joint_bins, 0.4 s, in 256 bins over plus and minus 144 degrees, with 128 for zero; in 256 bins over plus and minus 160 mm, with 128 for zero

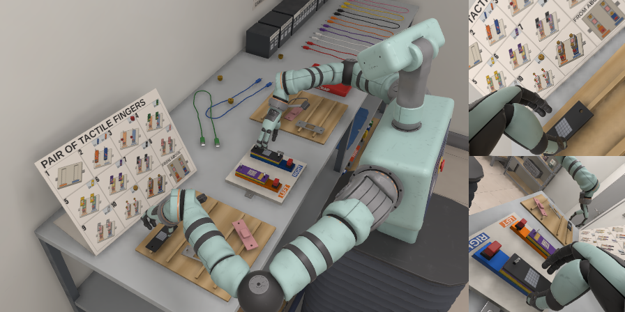R joints 63 53 -48 114 108 -75 5, 437 -62 926, 0 4 -100, 12 99 3, 42, tips 13 12 105, 18 66 105, 3 67 106. L joints 36 78 -27 104 79 -67 52, 542 390 903, 2 -1 -100, -100 2 -2, 43, tips 13 -12 105, 17 -66 105, 4 -70 105. Torso joints 216. Base. Camera 15 927 1847, 36 -64 -68, -87 -50 1

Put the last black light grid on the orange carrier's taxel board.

123 136 131 134 121 132 139 134 128 128 128 128 128 128 128 128 128 128 128 128 128 128 128 128 140 128 130 128 128 127 128 128 129 128 128 128 128 128
